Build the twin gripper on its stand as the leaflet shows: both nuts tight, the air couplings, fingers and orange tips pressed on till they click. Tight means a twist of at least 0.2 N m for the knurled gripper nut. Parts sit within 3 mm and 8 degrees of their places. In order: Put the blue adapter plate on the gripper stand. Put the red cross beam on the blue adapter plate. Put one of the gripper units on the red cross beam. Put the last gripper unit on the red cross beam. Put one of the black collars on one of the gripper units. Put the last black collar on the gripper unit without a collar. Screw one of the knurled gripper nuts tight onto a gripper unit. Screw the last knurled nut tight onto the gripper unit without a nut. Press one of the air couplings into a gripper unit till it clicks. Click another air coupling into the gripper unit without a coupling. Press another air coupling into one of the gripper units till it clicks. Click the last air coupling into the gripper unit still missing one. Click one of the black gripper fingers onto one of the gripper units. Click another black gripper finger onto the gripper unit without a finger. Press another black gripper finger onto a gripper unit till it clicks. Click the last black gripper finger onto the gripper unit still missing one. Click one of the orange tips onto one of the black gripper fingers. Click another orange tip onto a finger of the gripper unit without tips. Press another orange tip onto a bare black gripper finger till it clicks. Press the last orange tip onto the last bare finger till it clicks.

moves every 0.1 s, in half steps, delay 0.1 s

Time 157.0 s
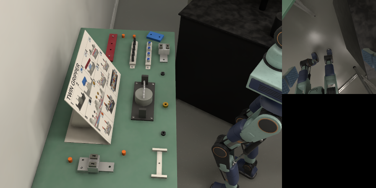C547 R621708622499600500561501579138e650614543

hold
B503502504
B510506514
B520512527
B530518541
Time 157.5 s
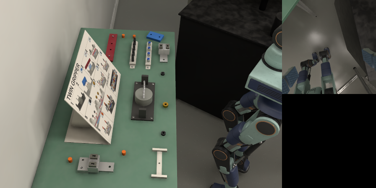C547 R613708621499600500558501582138e644614543

B538523552
B544528561
B548531567
B550533572
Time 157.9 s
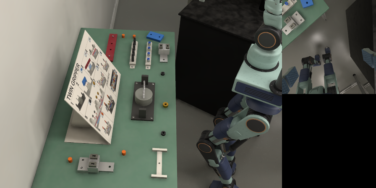C547 R573708611499600500542501591138e618614540

B551534572
B551533572
B548531567
B542528560
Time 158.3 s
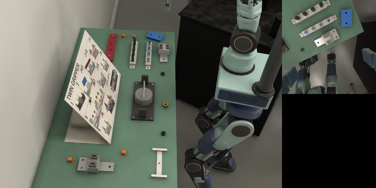C547 R529708589500600500521500598138e589614530

B536524552
B529518541
B521512529
B511506515
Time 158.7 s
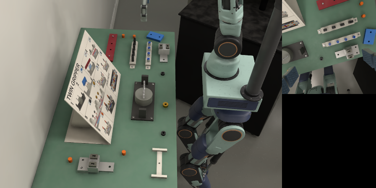C547 R506708572500600500508500600138e573614521

hold
hold
hold
hold
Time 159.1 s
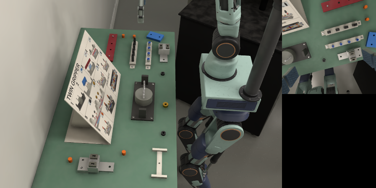C547 R506708571500600500508500600138e573614520

hold
hold
R503508508500492500500
R506516516500482500500
R510528531500474500500
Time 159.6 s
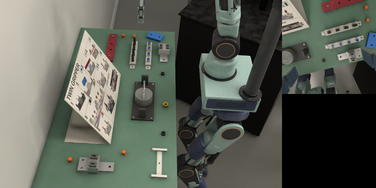C547 R506709572500600500505500600138e572614521

R515540544500468500500
R519550555500466500500
R522554563500466500462
R523556565502466501500
